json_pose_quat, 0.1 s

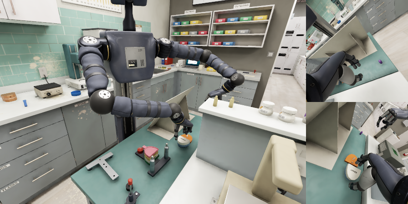R 395 128 77, 0 0 -100, -16 99 0, 65, tips 15 7 124, 23 87 125, 6 87 125, -10 40 66, -21 39 59. L 361 441 170, 0 -1 -100, 90 44 0, 23, tips 15 -28 124, 24 -66 126, 6 -66 125, -10 -40 66, -21 -39 59. Base. Camera 867 -377 566, -77 51 -39, 55 84 1
{"right": {"position": [0.395, 0.128, 0.077], "rotation": [0.002, 0.081, -0.997, 0.001], "gripper": 0.065, "thumb": [0.015, 0.007, 0.124], "index": [0.023, 0.087, 0.125], "middle": [0.006, 0.087, 0.125], "ring": [-0.010, 0.040, 0.066], "little": [-0.021, 0.039, 0.059]}, "left": {"position": [0.361, 0.441, 0.170], "rotation": [0.003, 0.527, 0.850, -0.002], "gripper": 0.023, "thumb": [0.015, -0.028, 0.124], "index": [0.024, -0.066, 0.126], "middle": [0.006, -0.066, 0.125], "ring": [-0.010, -0.040, 0.066], "little": [-0.021, -0.039, 0.059]}, "base": [0.000, 0.000, 0.000]}

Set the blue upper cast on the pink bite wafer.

{"right": {"position": [0.399, 0.138, 0.065], "rotation": [-0.001, 0.112, -0.994, -0.002], "thumb": [0.015, 0.008, 0.124], "ring": [-0.010, 0.040, 0.067], "little": [-0.022, 0.039, 0.058]}, "left": {"position": [0.361, 0.440, 0.171], "rotation": [0.003, 0.531, 0.847, -0.002], "ring": [-0.010, -0.041, 0.066]}}
